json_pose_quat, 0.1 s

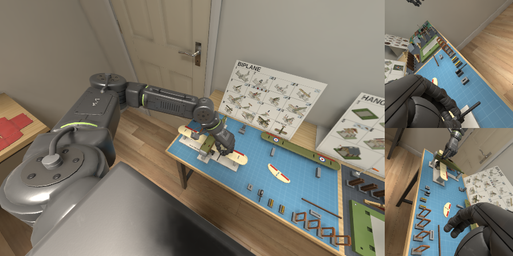R 301 -449 1045, 0 0 -100, 50 87 0, 50, tips 13 8 104, 20 70 105, 5 70 105, -8 34 55, -18 33 50. L 404 76 934, 1 -1 -100, -5 100 -1, 3, tips 13 -32 104, 21 -46 105, 5 -48 105, -9 -36 47, -18 -35 43. Base. Head 32 53. Camera 116 38 1435, 52 32 -79, 52 -85 0
{"right": {"position": [0.301, -0.449, 1.045], "rotation": [0.002, -0.259, -0.966, 0.001], "gripper": 0.050, "thumb": [0.013, 0.008, 0.104], "index": [0.020, 0.070, 0.105], "middle": [0.005, 0.070, 0.105], "ring": [-0.008, 0.034, 0.055], "little": [-0.018, 0.033, 0.050]}, "left": {"position": [0.404, 0.076, 0.934], "rotation": [0.006, -0.023, 1.000, -0.005], "gripper": 0.003, "thumb": [0.013, -0.032, 0.104], "index": [0.021, -0.046, 0.105], "middle": [0.005, -0.048, 0.105], "ring": [-0.009, -0.036, 0.047], "little": [-0.018, -0.035, 0.043]}, "base": [0.000, 0.000, 0.000], "head": [0.552, 0.916]}

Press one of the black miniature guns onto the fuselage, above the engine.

{"right": {"index": [0.019, 0.071, 0.105]}, "left": {"position": [0.412, 0.147, 0.946], "rotation": [0.004, -0.032, 0.999, -0.010], "gripper": 0.000, "thumb": [0.015, -0.043, 0.100], "index": [0.019, -0.040, 0.103], "middle": [0.005, -0.042, 0.103], "little": [-0.018, -0.034, 0.044]}}
